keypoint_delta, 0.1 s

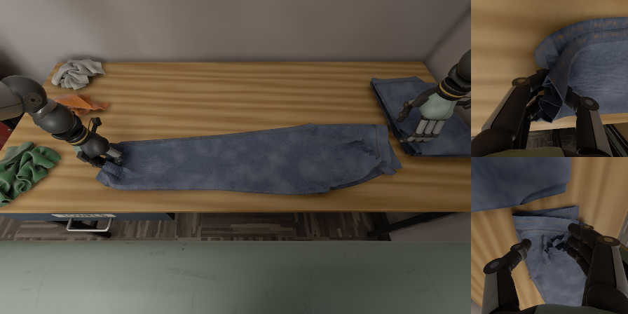R 537 528 402, -1 100 -1, -1 -1 -100, 60, tips 0 -40 145, 23 38 147, 0 38 147, -23 37 147. L -414 628 335, 12 99 0, 99 -12 -1, 3, tips 0 11 143, 23 6 143, 0 -9 148, -23 6 142. Base. Head 0 60. Camera 1431, 0 87 49, 100 0 0

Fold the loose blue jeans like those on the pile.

R500500500t500500500i500500500m500501500r500501500 L491488499506498500515499500t500472482i500510494m500523489r500508496 B500500500
